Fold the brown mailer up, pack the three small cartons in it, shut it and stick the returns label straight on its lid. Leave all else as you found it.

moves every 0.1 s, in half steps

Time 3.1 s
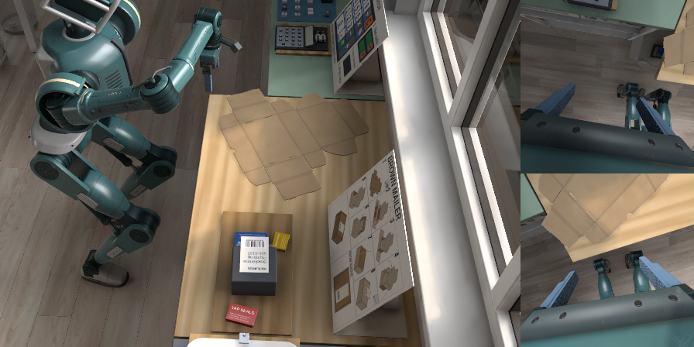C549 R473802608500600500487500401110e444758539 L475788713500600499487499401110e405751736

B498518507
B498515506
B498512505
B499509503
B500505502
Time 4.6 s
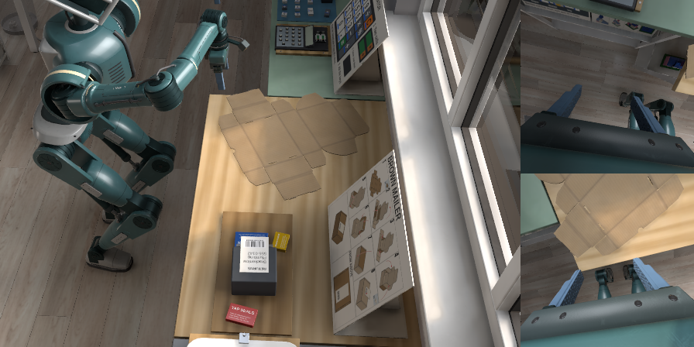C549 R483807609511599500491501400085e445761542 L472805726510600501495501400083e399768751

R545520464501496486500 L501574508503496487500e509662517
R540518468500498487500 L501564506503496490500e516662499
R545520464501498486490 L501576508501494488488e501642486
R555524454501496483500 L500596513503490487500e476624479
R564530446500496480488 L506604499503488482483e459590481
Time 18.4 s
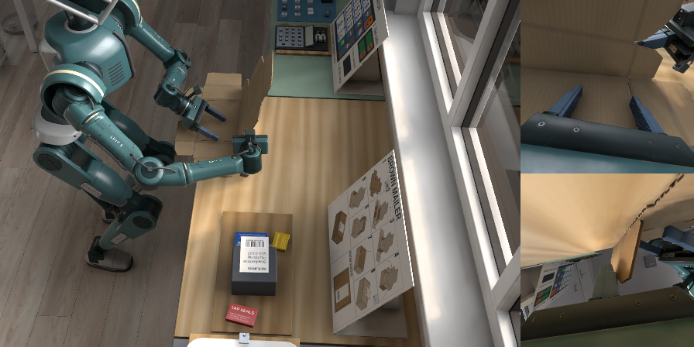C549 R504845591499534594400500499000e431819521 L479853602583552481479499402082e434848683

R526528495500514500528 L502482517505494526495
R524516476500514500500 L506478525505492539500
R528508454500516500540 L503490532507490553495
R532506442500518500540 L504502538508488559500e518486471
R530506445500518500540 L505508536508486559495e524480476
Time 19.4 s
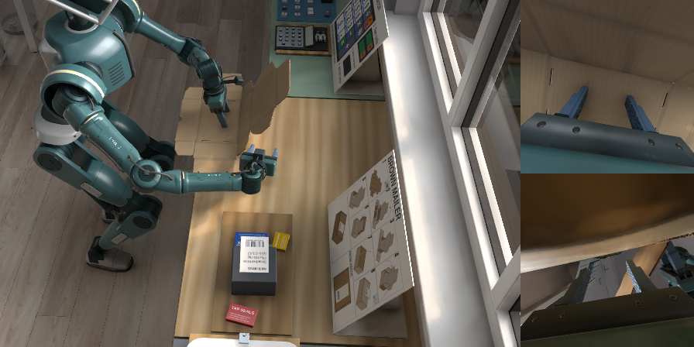C549 R515849575520534592402500521066e430820520 L482854616523597498495499400067e448833682

L508526503
R503504500499500502500
hold
hold
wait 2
R504504501
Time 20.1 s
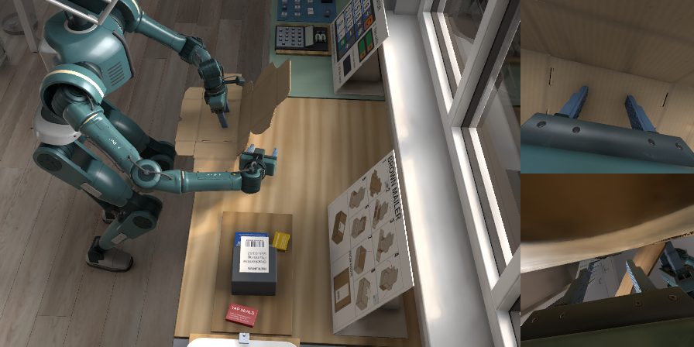C549 R515849575520534592402500521066e430820520 L482854616522598498495499400067e449832682

R506504499
hold
hold
hold
R468504516500480500506
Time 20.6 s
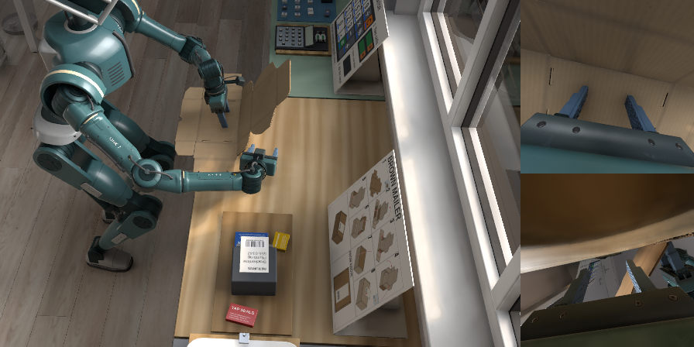C549 R514850575519534592402500520066e430820520 L482854616522598498495499400067e449832682

R432506529500464500500
R425504535500474500500
R432502539500490500500e461508459
R443502544
R458502548
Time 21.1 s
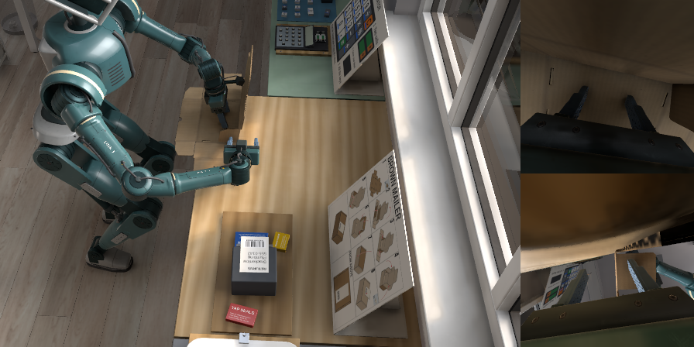C549 R496850586504535594400501504072e424821514 L482854616522598498495499400067e449832682

R477500546
R495500539502500501460
R504502524500500500460
R505506509500500500460
R499504502500500500460
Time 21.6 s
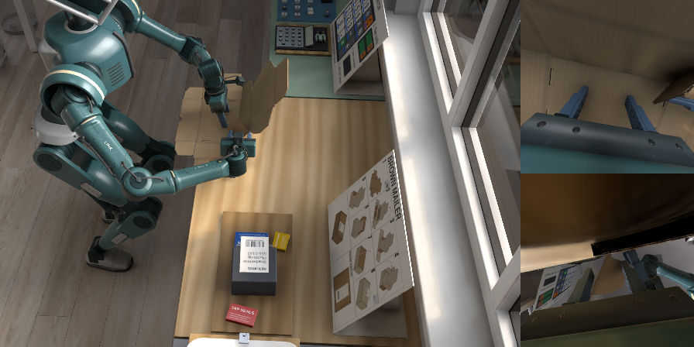C549 R495850593504534594400501504050e423823514 L482854616522598498495499400067e449832682

R492504501499500502460
R493504500499500502460
R497504500
hold
hold
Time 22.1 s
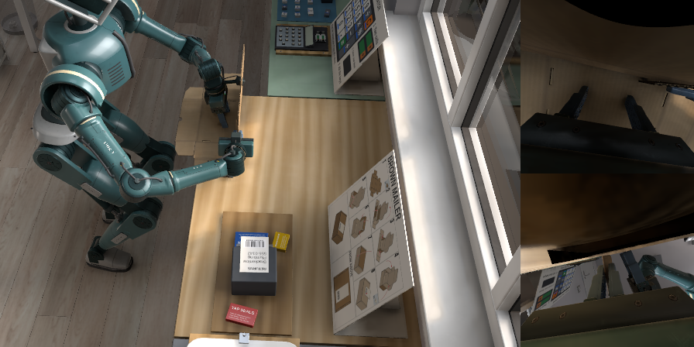C549 R493850593503535594400500503007e422823513 L482854616522598498496499400067e449832682

hold
hold
hold
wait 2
R508502499501504498511
R524502498
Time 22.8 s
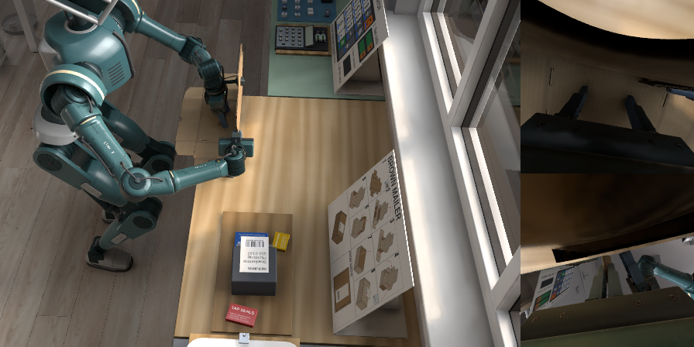C549 R493850593502535594400500502006e423823514 L482854616522598498495499400067e449832682

R537502498501504498524
R520504493
R497504485500502500540
R473504466500502500540
R465502450500500500534
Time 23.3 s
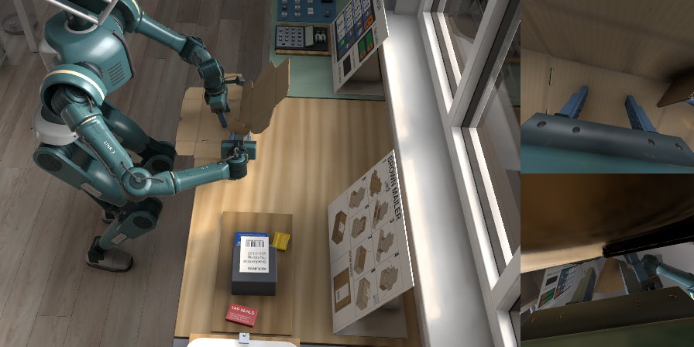C549 R494850589504534594400501504048e422823513 L482854616522598498496499400067e449832682

R491502430
R513502424502500501509
R479498451504504501500
R423496486506506499493
R393494501506508499500
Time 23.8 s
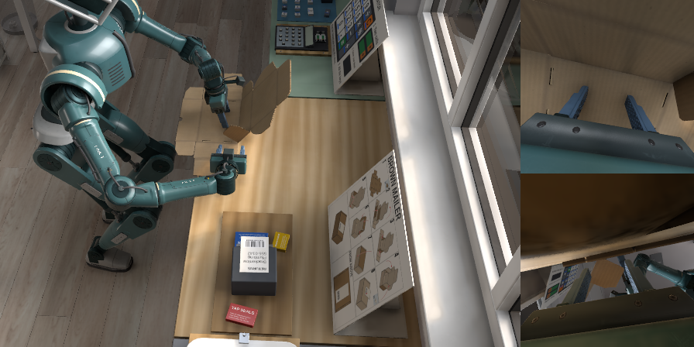C549 R488849576506533594400501506061e410821503 L482854616522598498496499400067e449832682

R391492504507510500491e400474440
R391494510510510500500
R392496515511510499487
R396500526512512497500
R400502534514516498482
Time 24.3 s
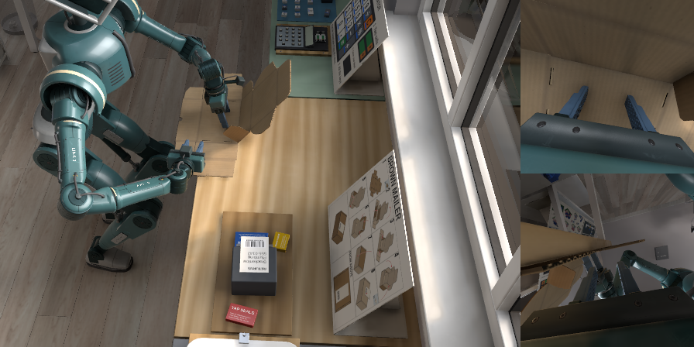C549 R458848579516525595401502516037e384813491 L482854616522598498496499400067e449832682

R402506538514518498500
R408514538515518497479
R433546534518520496500
R464572530520522497486e454572530
R511562529514516498500
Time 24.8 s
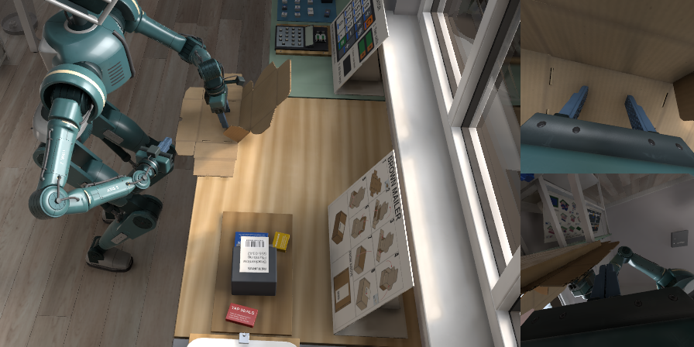C549 R435857590536508593407501536000e367817492 L482854616522597498496499400067e449832682

R549532528506508499500
R552502517500500500500
R535482504496494502500
R517472501492490504500
R507466500490486503500
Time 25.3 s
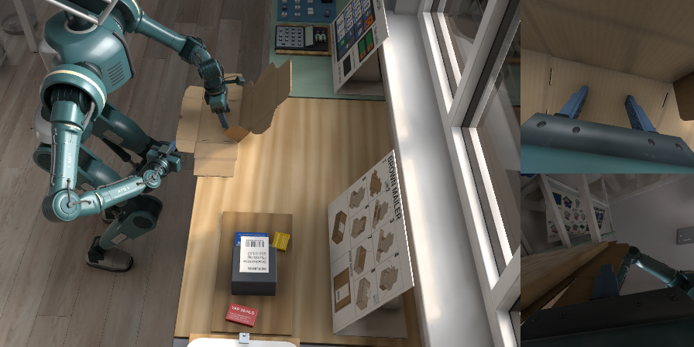C549 R444857593536509593407500536000e375823495 L482854616522597498496499400067e449832682

R507460500489484504500
R512454501488482503500
R522454501488484503500
R532456502488488503500
R544462501488492503500
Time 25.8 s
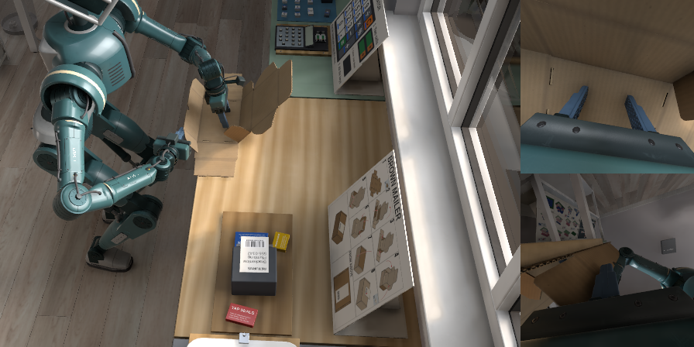C549 R448846593522521595403500523000e385812491 L482854616522597498496499400067e449832682

R554472499488494503500
R560484498485498503500
R557494498483500502500
R551504499480502503500
R547510498479504504500
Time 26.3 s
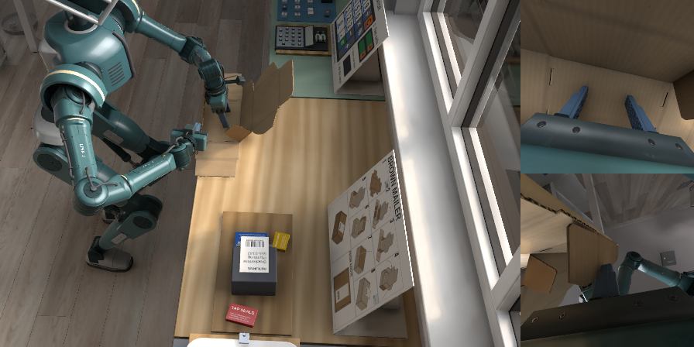C549 R461842593518536592402500519000e398809492 L482854616523597499496499400067e449832682

R540512498482504504500
R531514496486502502500
R520510497
hold
hold
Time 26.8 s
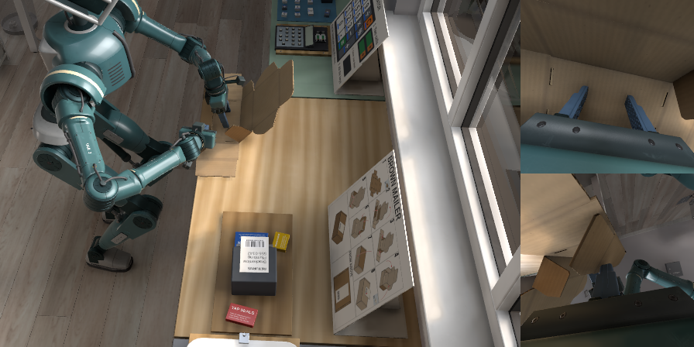C549 R467844593518546587402500520000e404807494 L482854616523597498497499400067e449832682

hold
R510508500
R512512501500500500500
R510510503
hold
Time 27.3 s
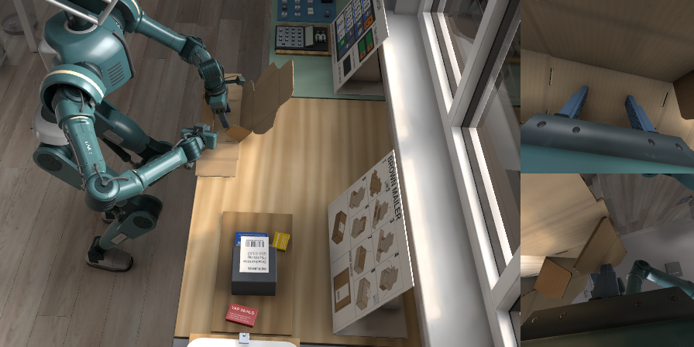C549 R468845593517546587402500519000e405807494 L482854616523597499497499400067e449832682

hold
hold
R506506502
hold
hold
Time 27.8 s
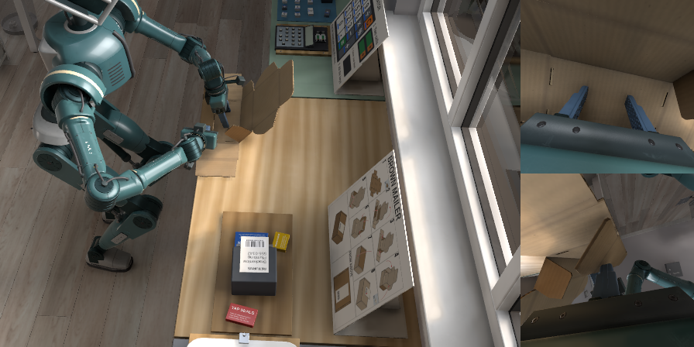C549 R468845593517546587402500519000e405807494 L482854616523597498497499400067e449832682

hold
hold
R503504502503500500500
R496500502507500498500e491500495
R483494502512500497500
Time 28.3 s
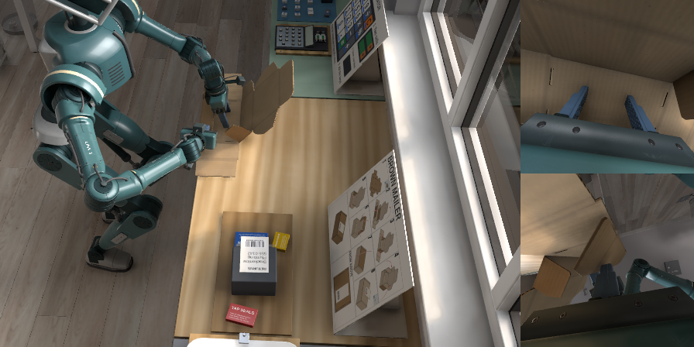C549 R467844593518543589402500519000e404807494 L482854616523597498497499400067e449832682

R469492501520500497500
R459496501522498497500
R452504501522500497500
R447510500520502497500
R450520499517504498500
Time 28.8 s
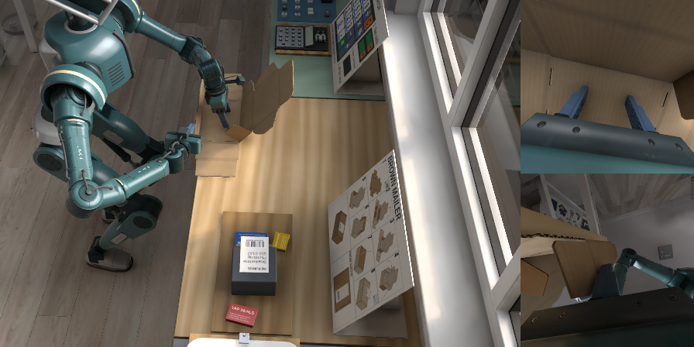C549 R456843594518526595402500519000e392811492 L482854616523597498497499400067e449832682

R454528500512506497500
R467528500508506499500
R478522496506502499526
R476518479497492500500
R468514460488482503540
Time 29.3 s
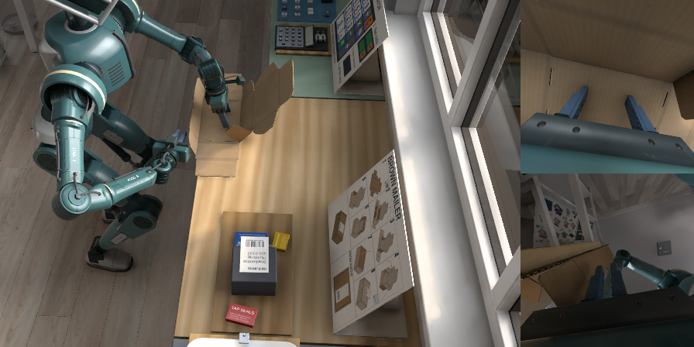C549 R445849591518522596402501518017e384813491 L482854616523597498497499400067e449832682

R465512450482478504539
R468512450480478503540
R476510462486482502500
R484508475492488501500
R491504488496494502500
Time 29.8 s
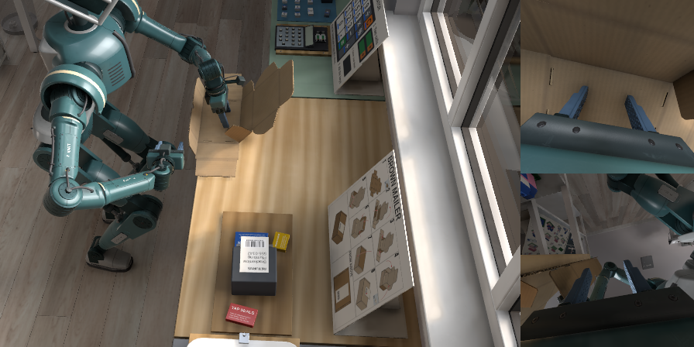C549 R438851581503533594400500503058e381804488 L482854616523597498497499400067e449832682

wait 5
R502500501
hold
hold
hold
R548500504500500500493
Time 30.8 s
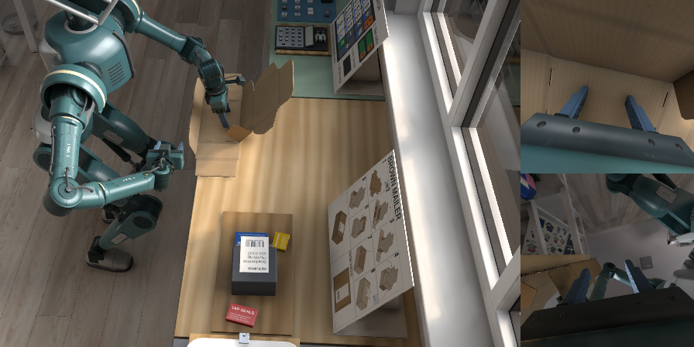C549 R438851581502534594400500503060e381804488 L482854616523597498497499400067e449832682

R590500511e563542520
R591500522
R571500532
R553502543
R540502546
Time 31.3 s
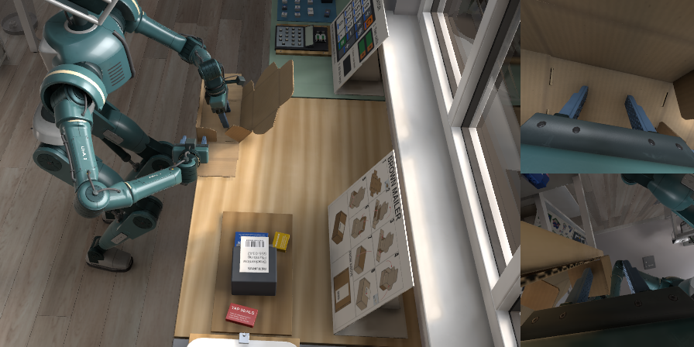C549 R457851587502534594400500502055e396814494 L482854616523597498497499400067e449832682

R524500544
R507500540500500500467
R499502524
R494502508500500500460
R496502502
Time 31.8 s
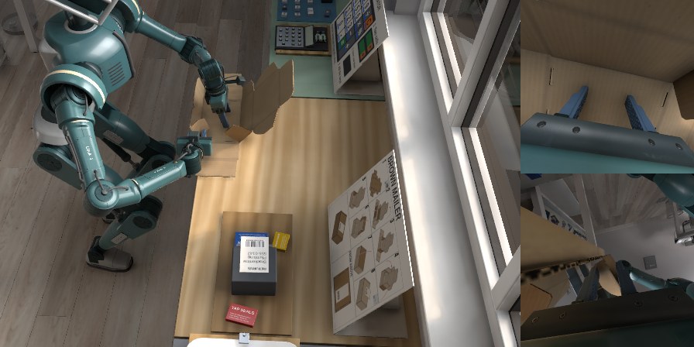C549 R459851595503534594400500503027e401817497 L482854616523597498497499400067e449832682

hold
hold
hold
hold
R501502498499500502495
hold
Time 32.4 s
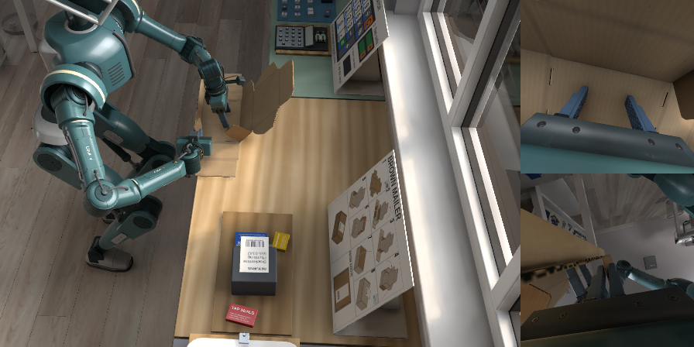C549 R459851595503534594400501503008e401817497 L482854616523597498497499400067e449832682

R503502500
hold
hold
R498502499502496501500
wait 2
R497502500502496501510
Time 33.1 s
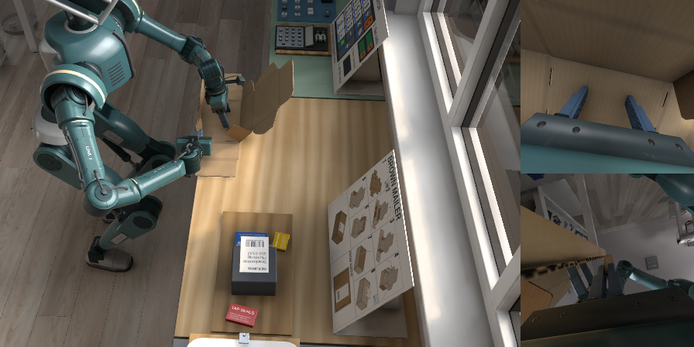C549 R460851595504535594400501504006e401817497 L482854616523597498497499400067e449832682

R490502500
R486502499500496503524
R498500493
R512502484500498500531 L499518504
R524502466 L494490508e510482513
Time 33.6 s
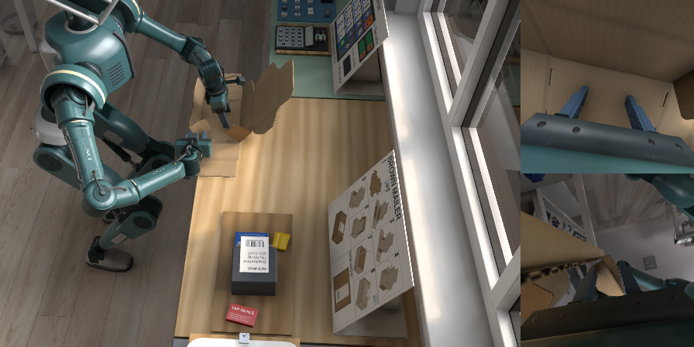C549 R459851592502535594400500502044e400816496 L482854616522597499497499400067e449832682

R523500450 L488452516502502501496e529452525
R502500431 L481414531e540424543
R486494423 L473406552500500500493e537408564
R501462443495494494500 L466422580499498502500e518406595
R525426474485484486500 L463444600496494505500e494412619
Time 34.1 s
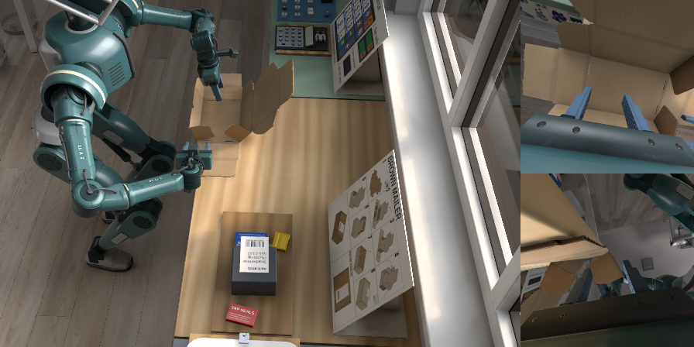C549 R460847577501536593400502501055e395811492 L476836628522597499497500400056e457813697

R538412499474472475500 L468470604483478515500e465432637
R539420518466462466503 L475492594468460526500e435456644
R534444538458454460500 L487508576454446533500e416488625
R524468557453448456500 L500518556448440535504e408512603
R521482564453446453500 L508524542446438537500
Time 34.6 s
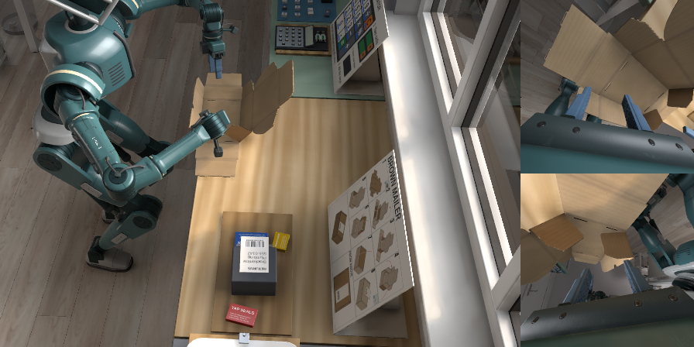C549 R469829583486567573412526459058e417803500 L472833650505596473537473411056e440804731

R522490563453448453504 L510524536446438537508
R522498560451448452500 L513524535446436537500
R522508557452446451500 L516524535448436535504
R523520553454446452500 L519522535446438534500
R523530548453448453503 L523520536446438534504
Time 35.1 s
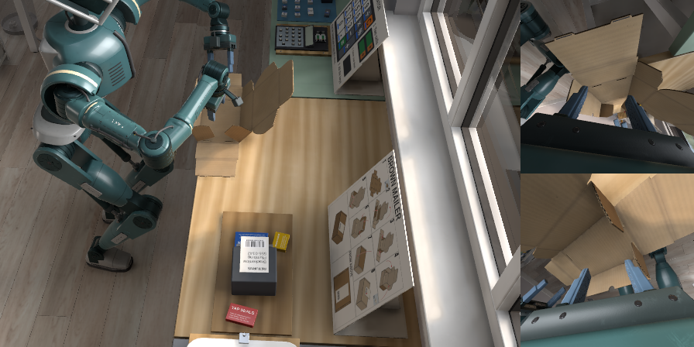C549 R476830599496596529459525412062e440793521 L476839660504571430587463468068e416804747

R527548546454450455500e544470577 L536520535448438535500
R527568544457452457500 L553522533449440534500
R522590530472466471500 L583524523456448527500
R515604517487484485500 L609524513467460520500e538556471
R509594505 L622524498478474516500e564564453
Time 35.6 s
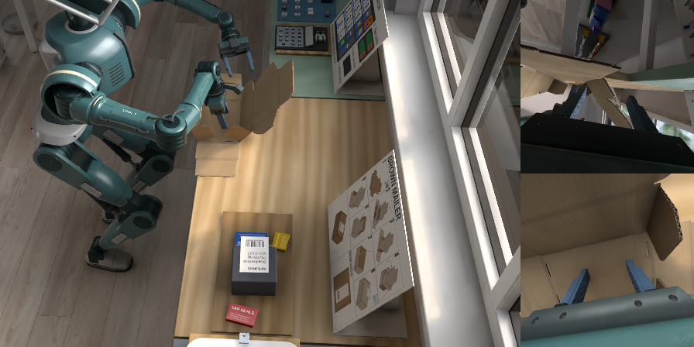C549 R482853608522597499498500400065e448793537 L498846667530540413595492529072e412809747

R504566501 L625520492484484511503
R503532500501500498500 L614518489490488507500
R501530498 L602516483492492507500
L563512448496514505500
L521504417499534502500
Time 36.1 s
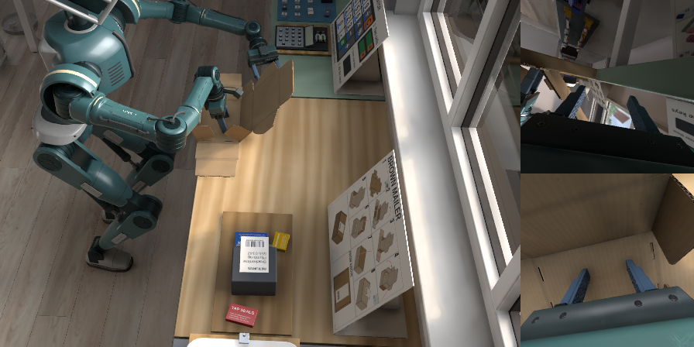C549 R483855608524597498497499400065e448796538 L521850660527534410596501529075e432822729

L500500437501528498500
L500500477
L501502498
hold
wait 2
L504504498
